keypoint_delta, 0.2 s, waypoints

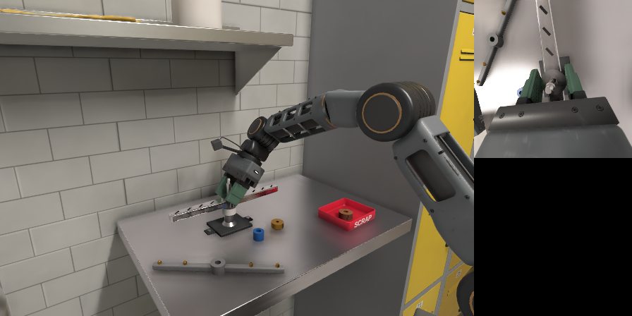R -26 312 707, -52 79 -33, -55 -1 83, 40. Base. Camera 400, 0 29 96, 100 1 0

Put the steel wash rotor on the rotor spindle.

R500508500495500508505500492 B500500500
